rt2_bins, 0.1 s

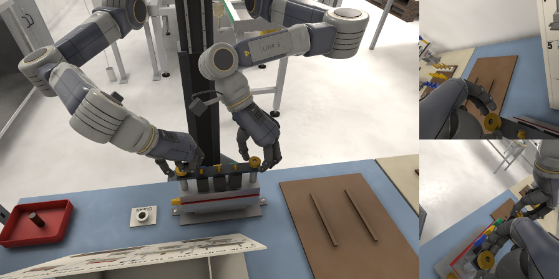R 531 -88 1030, 0 0 -100, -30 95 1, 30, tips 15 24 124, 24 69 125, 6 70 125, -10 40 66, -21 39 59. L 533 85 1032, 1 0 -100, -70 -71 0, 30, tips 15 -24 124, 24 -70 125, 7 -69 125, -10 -40 66, -21 -39 59. Base. Camera 920 -44 1483, -72 5 -69, 11 99 -4

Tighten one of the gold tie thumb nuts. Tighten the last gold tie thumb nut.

0 128 128 128 130 128 153 198 128 128 128 128 128 128 128 128 128 128 128 128 128 128 128 128 128 128 128 128 155 198 128 128 128 128 128 128 128 128 128 128 128 128 128 128 128 128 128 128
